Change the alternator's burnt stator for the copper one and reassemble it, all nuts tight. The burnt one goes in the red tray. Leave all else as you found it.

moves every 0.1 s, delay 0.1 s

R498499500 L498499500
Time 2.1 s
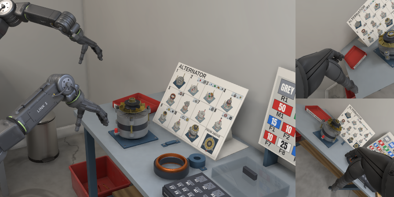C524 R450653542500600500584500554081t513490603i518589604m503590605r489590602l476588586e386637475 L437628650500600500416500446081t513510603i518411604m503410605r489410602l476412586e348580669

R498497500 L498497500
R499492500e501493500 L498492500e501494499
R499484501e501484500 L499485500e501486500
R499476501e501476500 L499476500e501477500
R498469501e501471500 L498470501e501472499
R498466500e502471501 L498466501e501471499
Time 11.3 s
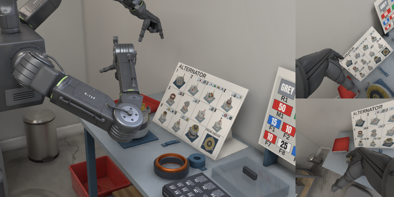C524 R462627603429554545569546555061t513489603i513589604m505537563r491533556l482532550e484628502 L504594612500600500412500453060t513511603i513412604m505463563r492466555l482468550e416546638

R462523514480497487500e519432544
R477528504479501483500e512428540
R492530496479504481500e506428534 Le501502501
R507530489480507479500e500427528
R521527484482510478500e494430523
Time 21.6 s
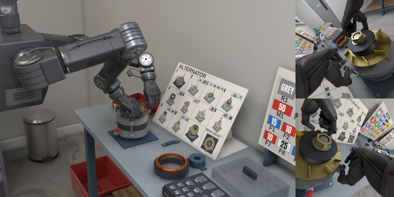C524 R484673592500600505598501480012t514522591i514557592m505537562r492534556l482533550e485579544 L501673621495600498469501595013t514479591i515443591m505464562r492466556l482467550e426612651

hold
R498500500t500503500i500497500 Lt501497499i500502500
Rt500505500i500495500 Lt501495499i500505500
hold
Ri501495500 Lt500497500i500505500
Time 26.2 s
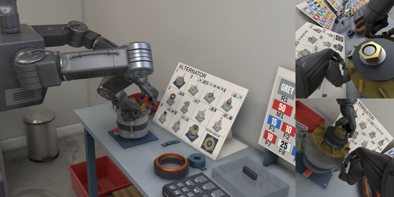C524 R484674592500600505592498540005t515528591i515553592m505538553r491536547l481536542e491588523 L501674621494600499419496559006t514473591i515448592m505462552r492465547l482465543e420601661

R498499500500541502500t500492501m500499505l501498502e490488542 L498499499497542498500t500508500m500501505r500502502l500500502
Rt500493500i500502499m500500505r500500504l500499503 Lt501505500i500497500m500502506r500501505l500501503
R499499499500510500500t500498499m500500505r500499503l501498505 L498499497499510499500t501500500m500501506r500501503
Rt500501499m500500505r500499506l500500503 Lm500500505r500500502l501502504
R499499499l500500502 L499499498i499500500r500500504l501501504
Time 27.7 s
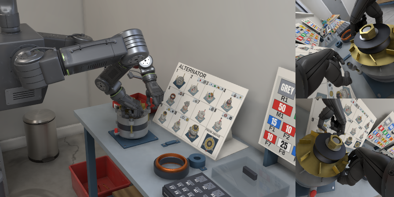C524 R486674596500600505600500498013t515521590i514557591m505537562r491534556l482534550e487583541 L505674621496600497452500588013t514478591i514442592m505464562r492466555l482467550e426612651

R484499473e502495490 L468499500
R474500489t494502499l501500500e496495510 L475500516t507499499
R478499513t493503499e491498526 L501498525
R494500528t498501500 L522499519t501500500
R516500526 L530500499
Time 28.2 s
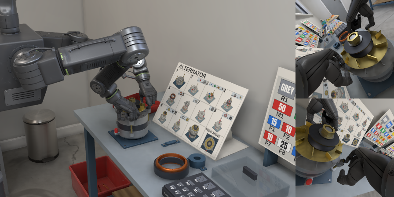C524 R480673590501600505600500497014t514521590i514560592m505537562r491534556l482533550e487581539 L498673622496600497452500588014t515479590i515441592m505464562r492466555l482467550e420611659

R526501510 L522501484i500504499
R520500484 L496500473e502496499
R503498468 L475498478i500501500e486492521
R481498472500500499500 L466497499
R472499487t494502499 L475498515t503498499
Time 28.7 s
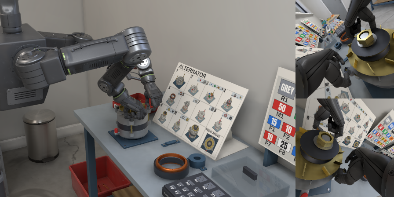C524 R486674592500600505600500498016t522519592i514557592m505537562r491534556l482533550e487581538 L501674619496600498452500588014t512480591i514443592m505464562r492466555l482467550e425611654

R478499512t493503498e493505522 L502498525
R495500529t498501500e493504523 L523500519500500501500
R517500527t499500500e496502512 L530501500
R526501511t501500500e502501495 L522502485
R520500485e506495480 L496501474
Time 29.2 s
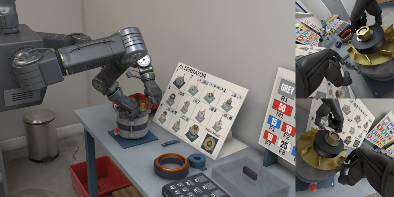C524 R483674595500600505600500497013t513522590i514558592m505537562r491534556l482533550e486582542 L504674623495600498452500588013t514479590i514442592m505464562r492466555l482467550e425612653

R503498468 L474498478
R481498472 L465497498
R472499487t494501500 L475497515t504499500
R478499512t493503499 L502498525
R495500528t498501500e493505523 L524499519
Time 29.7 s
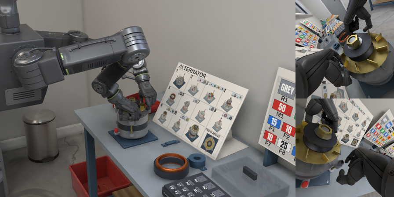C524 R481673589501600505600499497014t515521591i514557592m505537562r491534556l482533550e487581537 L497673621496600498452500588013t514479590i514443592m505464562r492466555l482467550e420610659

R517500527e496502512 L531501499
R526501512e500495498 L524501487
R521500486e504490484 L497502475e502497499
R503498469e505489480 L475498479e485492522
R481497471e502494490 L465496498e477492531
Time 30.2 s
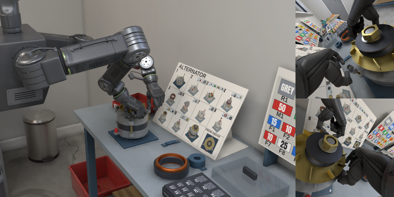C524 R488674594500600505600500498014t517520591i514557592m505537562r491534556l482533550e486581540 L505674619495600498452500588013t514479591i514443592m505464562r492466555l482467550e427612650

R471499486t494502499e498501506 L474497514
R478499512t493503498e494505520 L501498524
R495500529t499501499e493507523 L523500519
R517501527e496504512 L531501500
R526501511 L523501486i499502499
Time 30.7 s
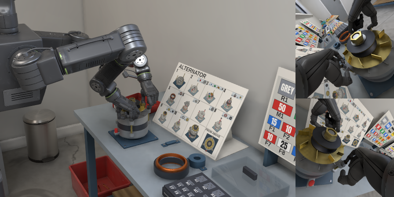C524 R481673593501600505600499497015t513522590i514561593m505537562r491534556l482533550e485580542 L501673623496600498452500588014t514479591i515441592m505464562r492466555l482467550e423611656

R521500485 L497501474
R503498469 L474498478
R481498471 L466497498
R472499487t494501500e498501506 L475497515
R478499511t493502499 L502498525
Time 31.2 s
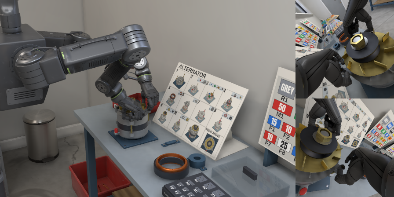C524 R484673589501600505600500497014t517520591i514557592m505537562r491534556l482533550e487580538 L498674620496600498452500588013t514479591i514443591m505464562r492466555l482467550e422610657

R495500528 L524499519
R516500526t499500500 L531501499
R526501511 L525501487e520499472
R522501486 L497502474
R504499469e507494477 L475498479
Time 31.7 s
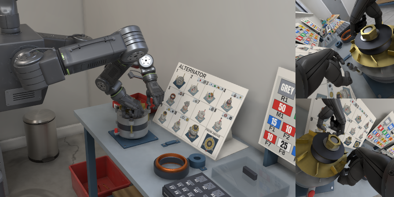C524 R486674595500600504600500497013t514521591i514558592m505537562r491534556l482533550e485581542 L506674621495600497452500588013t515479591i514443591m505464562r492466555l482467550e427612650

R481497471e503496489 L465497498
R471498486t494502499e497500507 L474497515
R477499511t493503498 L502498524
R495500528 L524499519
R517501527 L531501499
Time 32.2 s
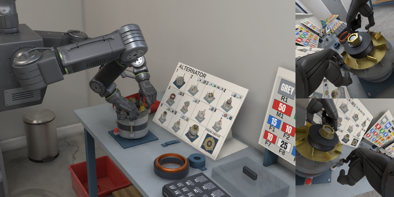C524 R480673590501600505600499497014t514522590i514559592m505537562r491534556l482533550e486580540 L498673622495600498452500588013t514479591i515443591m505464562r492466555l482467550e421610659

R526502512 L524501487
R521501486e507496479 L497502474e501496499
R503498469t501500501e507493476 L474498478
R481497471e503496489 L465496498
R474498483e500500501 L472497511
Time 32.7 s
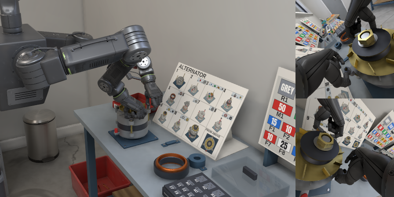C524 R487673592500600505600500498015t522519591i514557592m505537562r491534556l482533550e487580539 L502674619495600498452500588014t512480591i514443591m505464562r492466555l482467550e425610654

R486499500t493503498e498502508 L497498511
R502500513t498501499e497502510 L514500504
R509501513 L516501499
L509500499
hold
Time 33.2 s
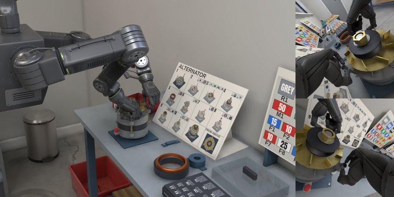C524 R484673592500600505600500497013t514522590i514557592m505537562r491534556l482533550e486580540 L501673621495600497452500588013t514479591i514443591m505464562r492466555l482467550e423610655

hold
hold
R499500500 L498500498
R498501501 L499501500
R492501508 L502500508
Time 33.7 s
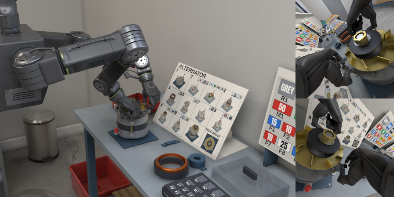C524 R483673592500600505600500498013t514522590i514557592m505537562r491534556l482533550e486580540 L501673621495600498452500588013t514479591i514443591m505464562r492466555l482467550e424610655

R488499515501500500500 L506498515
R500499514 L511498505
R516499506 L512498488
R520499485e506496482 L498499474
R511499468 L480499474
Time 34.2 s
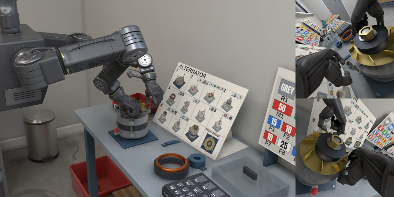C524 R484673596500600505600500497013t514522590i514557592m505537562r491534556l482533550e485581543 L505673622495600497452500588013t514479591i514443591m505464562r492466555l482467550e426611652

R490499469 L469499492
R475499482 L472499510
R476499507t496503499 L495499523e496501505
R488500528t499501500 L518499524e514503483
R509500529 L529499507
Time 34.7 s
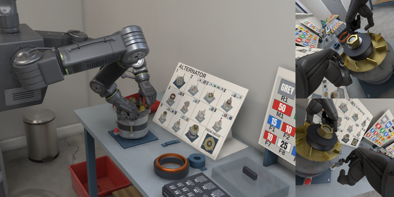C524 R480673590501600506600500498013t514522590i514558592m505537562r491534556l482533550e487580539 L498673622495600498452500588013t514479591i514443591m505464562r492466555l482467550e420610659

R523500518e499499502 L526499490
R522500492i501495499e504495486 L502500476
R510499471i500499500 L479499475
R488498469 L467498491
R474499481t496501499 L471498509
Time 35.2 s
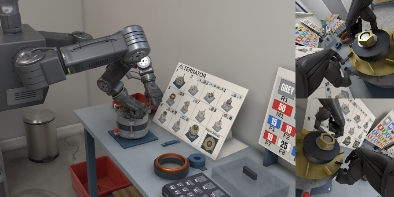C524 R486673592500600506600500498015t520519592i514557592m505537562r491534556l482533550e487580539 L502673619495600498452500588014t512480591i514443591m505464562r492466555l482467550e425610653

R476499506t495503498 L495498522
R489500528t499501500e491505527 L519499524
R510500529 L529500507
R524499519t501500500 L527500490
R522500493i501495498 L502501477e507497492
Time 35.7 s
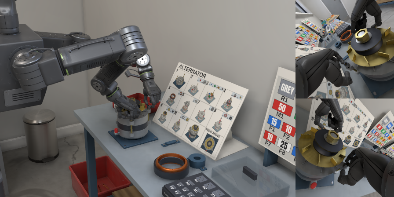C524 R482673595500600506600500497014t514522591i514559592m505537562r491534556l482533550e485581542 L503673623495600498452500588013t514479591i514442591m505464562r492466555l482467550e424611654

R510499471i500499500 L479499475
R488498469 L467497491
R473499481t496501500 L470498509
R476499506t494503499e495504517 L495498522
R489500527t498501500e491505527 L519500524
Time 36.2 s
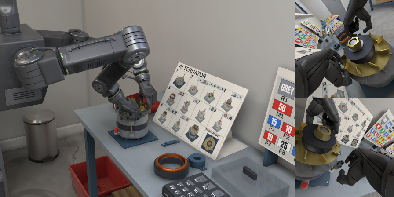C524 R481673588501600506600500498013t515521591i514557592m505537562r491534556l482533550e487580537 L497673620496600498452500588013t514479591i514443591m505464562r492466555l482467550e421609659

R510500529 L530500507
R524500519 L527500490
R522500493t501500500i501495498 L502501477
R510498471i500499499 L478499475e489493516
R488498469 L467497491e480492528
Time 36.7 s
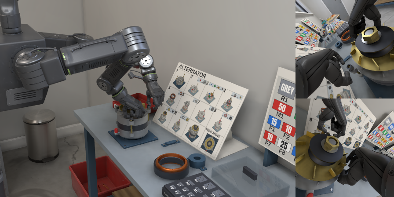C524 R487673594500600505600500498013t515521591i514557592m505537562r491534556l482533550e486581541 L504673620495600497452500588013t514479591i514443591m505464562r492466555l482467550e427611651

R473499481t496501499 L470497509e480495525
R476499506t494503498 L495498522e494502505
R488500527t498501499 L519500524e513507482
R510500530 L530501507e526507467
R524500519 L527500490
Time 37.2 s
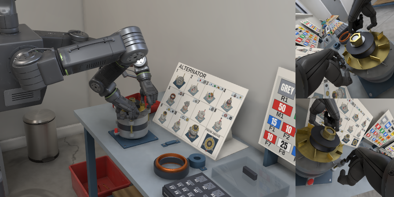C524 R480672592501600506600499497015t514522590i513563593m505537562r491534556l482533550e486581540 L500672623496600498452500588014t514479591i515441592m505464562r492466555l482467550e422610657

R523500493i501495499 L502500477
R510498471e507493475 L479498475
R487498469e504494485 L467497492
R473499481t496501500 L471498509
R476499506t495504499i500501500 L495498522
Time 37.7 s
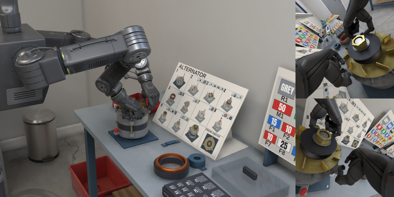C524 R484673590500600506600500498014t516520591i514557591m505537562r491534556l482533550e487580537 L498673619496600498452500588013t514479591i514443591m505464562r492466555l482467550e423609656

R489500527t499501500 L519500523
R510500529 L529501507
R524500519i501496499e499500502 L526500490
R522500493 L502501477e505497493
R509498471 L479498475e491492515
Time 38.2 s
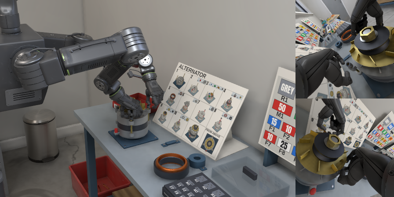C524 R485673596500600505600500497013t514522590i514558591m505537562r491534556l482533550e486582542 L505673622495600497452500588013t514479591i514443591m505464562r492466555l482467550e426611652

R488497469 L467497491e479492528
R474499481 L470498509e481497524
R476499507 L495499522e494502505
R489500528 L519500525
R510501530 L530500508
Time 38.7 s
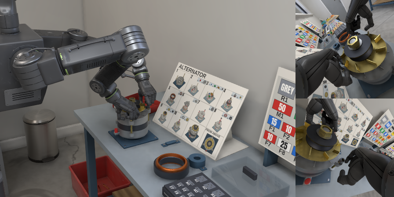C524 R480672590501600506600500498013t514521591i514557591m505537562r491534556l482533550e487580538 L498672622496600498452500588013t514479591i514443591m505464562r492466555l482467550e420609659

R523500518 L526500490
R522500492 L502500476
R509498470 L479498474
R488498469e504496484 L468497491e479493527
R476499481e500499500 L471498508e479495525
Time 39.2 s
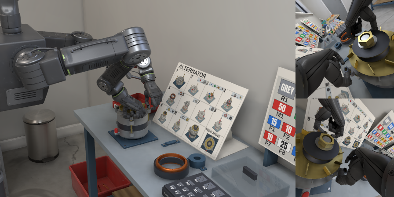C524 R486673591500600506600500498016t517518592i515557591m505537562r491534556l482533550e487581538 L501673618495600498452500588014t514480591i514443591m505464562r492466555l482467550e425610654

R484500500 L492499513e493498507
R499501514 L511501509
R508500515 L516500502
L510500498
hold
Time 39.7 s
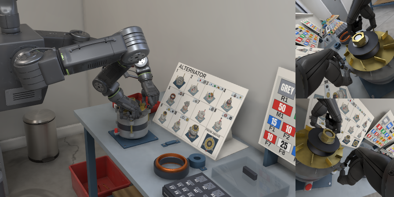C524 R483673592500600505600500497013t514521591i515557591m505537562r491534556l482533550e487581539 L501673621495600497452500588013t514479591i514443591m505464562r492466555l482467550e423609656

hold
L498498499500500499500
hold
L500500500
R500501499 L500501500
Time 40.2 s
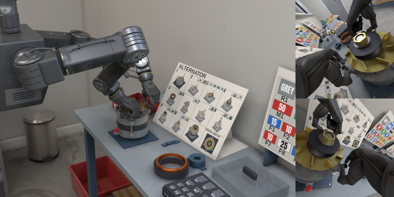C524 R483672592500600506600500498013t514521591i515557591m505537562r491534556l482533550e487581539 L501672621496600498452500588013t514479591i514443591m505464562r492466555l482467550e423609656

R496501504499500500500 L501500505
R489500512 L504499515
R494499515 L509498512
R510499512 L514499497
R520499496e503496490 L507499480
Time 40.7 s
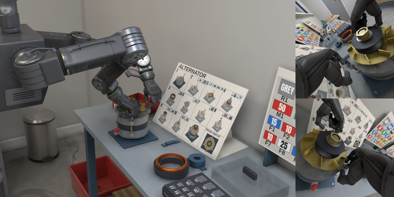C524 R482673596500600505600500498013t514521591i515557591m505537562r491534556l482533550e486582542 L503673624496600497452500588013t514479591i514443591m505464562r492466555l482467550e424610655

R518499475 L489499471
R501499467 L473499481
R480499474 L467498503e478494529
R474499495 L483499518e488499515
R481500520 L509499527e507504492
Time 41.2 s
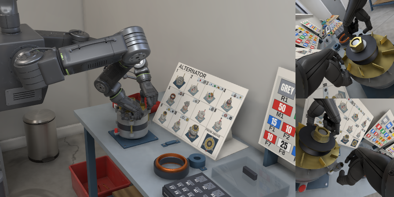C524 R483672588500600505600500498014t514521591i515557591m505537562r491534556l482533550e488580536 L498672619496600498452500588013t514479591i514443591m505464562r492466555l482467550e422609657

R499500531 L525500517e520507474
R519500524 L529500497e526505466
R524500503 L513500480
R517499478 L489499471
R499498467e506495478 L472498481
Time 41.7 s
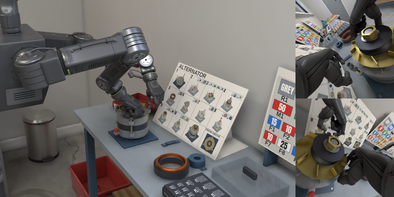C524 R486673595500600504600500497013t514521591i515557591m505537562r491534556l482533550e486582541 L505673621495600497452500588013t514479591i514443591m505464562r492466555l482467550e427610651

R479498474e502497492 L467498503
R478499489e499500504 L481498513
R491500508e497502511 L503500511
R504501515 L515501504
R508500512 L514501499
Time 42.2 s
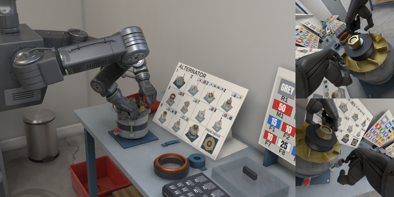C524 R482672590500600505600500498013t514521591i515557591m505537562r491534556l482533550e487581538 L498672621496600498452500588013t514479591i514443591m505464562r492466555l482467550e421609659

L506499498
hold
hold
hold
R499500500501506500500 L499499500500495500500
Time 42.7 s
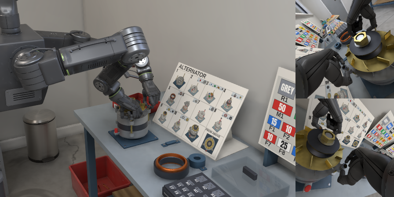C524 R483672592500600505600500498013t514521591i515557591m505537562r491534556l482533550e487581539 L501672621496600498452500588013t514479591i514443591m505464562r492466555l482467550e423610656

R499500500501512501500 L499500499500489500500
R499500500501517501500 L499499499501484501500
R498499500500518501500 L498499499501482501500
R498500500500518501500e496502512 L498499499501482501500
R498500500500518501500e494498515 L498499500500482500500
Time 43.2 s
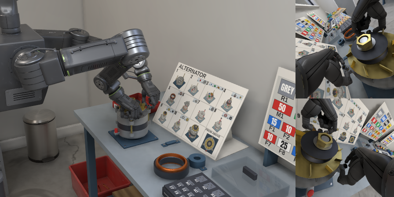C524 R483673592500600506598501479013t514521591i515557591m505537562r491534556l482533550e487583540 L501672621495600498437499578013t514479591i514443591m505464562r492466555l482467550e422608658

R499499500500518501500e493493515 L499499500500482500500
R499499500500517500500 L499499500501482500500e500483503
R499499499500512500500e495497510 L499499500501482500500
R499499499500507500500 L499499499501482500500
L498499499501482500500
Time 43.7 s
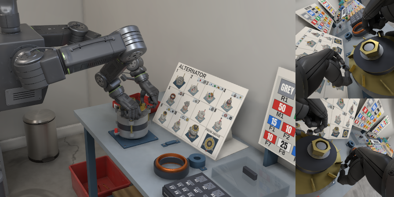C524 R483673592500600506591502458013t514521591i515557591m505537562r491534556l482533550e484582546 L501673621496600497419498559013t514479591i514443591m505464562r492466555l482467550e420602661

L498499499501483501500
L498499499501488501500
R499500499 L499499499500493500500
hold
Rt500502500i500498500 Lt500498500i500502500
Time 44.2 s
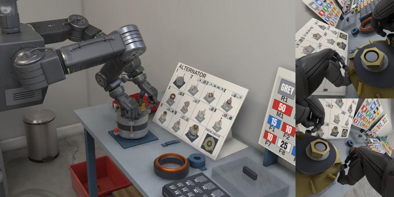C524 R483673592500600506590502457013t514521591i515557591m505537562r491534556l482533550e484581546 L501673621496600497410497543013t514479591i514443591m505464562r492466555l482467550e421595660

Rt500504500i500495500 Lt500496500i500505500
Lt500496500
Rt501503500i501495500 Lt500497500i501505500
Rt501502500i501495500 Lt500498500i501505500
Rt500502500i500495500 Lt500498500i501505500
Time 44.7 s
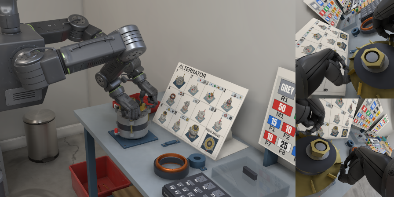C524 R483673592500600506590502457006t514525591i515551591m505537562r491534556l482533550e484581546 L501672621496600497410498543006t515474591i515448592m505464562r492466555l482467550e421594660

Rt500503500i500501500 Lt500498500i499500500
Rt500499500i500499500 Lt500497500
Rt500501498i500497498 Lt500500499i500503499
Rt500503497i501493497m500500498r500500498l500500498 Lt500499498i501506497m500500499r500500499l500500499
Rt501505497i502492496m500500497 Lt501496497i502509496m500500497r500500497l500500498
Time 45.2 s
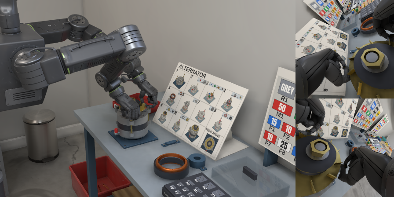C524 R483673592500600506590502457004t515527590i515550592m505537562r491534555l482533550e484581546 L501672621496600497410498543004t515473590i515449592m505464562r492466555l482467550e421594660

Rr500500497l501500498 L498499499l501500498
Rt500506499i501493497m500500497l501500498 Lt500495498m500500497l501500498
Rr500500498 Lm500500497r500500498l501500498
Rm500500497r500500498l500500498 Lr500500498l500500498
Rr500500498l500500498 Lm500500497r500500498l500500498
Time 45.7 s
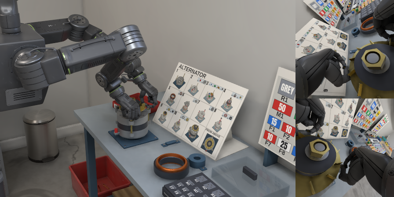C524 R483673592500600506590502457003t514528590i515549592m505537557r491534552l483533547e484581546 L501672621496600497410497543002t515472590i516451592m505464557r492467552l483467547e421594660

R499499500500499500500 Li501508496r500500498l500500498
R499499500500497500500t501505497m500500498r500500498l500501498 L497499500500497500500
R499499500500494500500 L497499500500494501500m500499498r500499498l500499498
R498499499500489499500 L497499500501489501500
R498499499500485499500m500501498r500501498l500501499 L497499499501485501500e505489494
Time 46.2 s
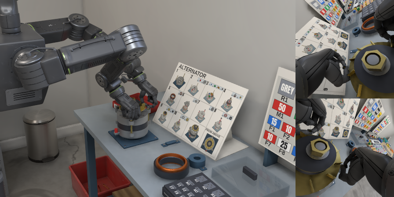C524 R483673592500600506592503460003t515528590i515549592m505537554r492534549l482534544e484581546 L501672621495600497408497540003t515472590i516450592m505463554r492466549l482466544e421593660

R498498499500482499500 L497498499501481500500e503492496
R498497500500481499500 L497498499501480500500r499499499l500499499e501501499
R498493500500482499500 L497494499501482500500
R498489500500485499500 L497489500501485500500
R499484499500491499500 L497483499
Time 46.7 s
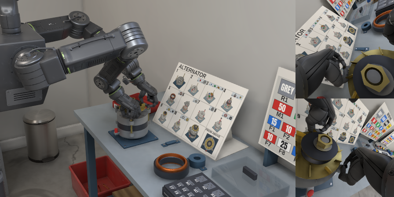C524 R484671592500600506599501484004t515527590i515549592m505538553r492535548l482535543e485578543 L501672621495600497401496516003t514472590i516450592m505463553r491465547l482465543e422591659

R498482499 L498481499
R499486499e498489497 L499485499500498500500t502496499i500506497r500499499
hold
Li501506497
R500499500 L499499500t501495498
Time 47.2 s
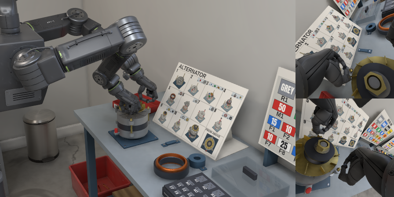C524 R483666592500600506599500490004t515527590i515549592m505538553r492535548l482535543e484574541 L501666621495600497401496510004t515473590i515452592m505463553r491464547l482465543e422588659

Lt501494498i502507497
hold
R499497498500499500500 L496496501500501500500t501493498i501507496
R499492495500497500500 L493491504500502500500
R499492488499494500500 L484489513501505499500
